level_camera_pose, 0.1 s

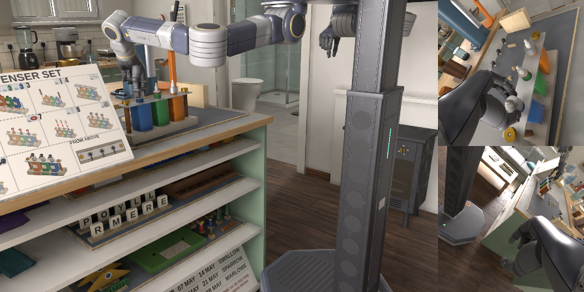R 505 152 1719, 0 100 0, -67 0 -74, 18, tips 15 24 124, 15 70 126, 7 43 74, -10 40 66, -21 39 59. L -265 207 1187, 0 100 0, 1 0 -100, 25, tips 16 -27 124, 24 -66 125, 6 -67 125, -10 -42 56, -22 -42 51. Base. Camera 1247, -1 32 95, 100 3 0
R626538680500600500433500426018t500500500i500500500m500500500r500500500l500500500 L434552547500600500501500400025t500500500i500500500m500500500r500500500l500500500 B500500500

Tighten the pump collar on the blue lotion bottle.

L434552547500600500461500408010t501482495i498509498m500508497r500499500l501500500
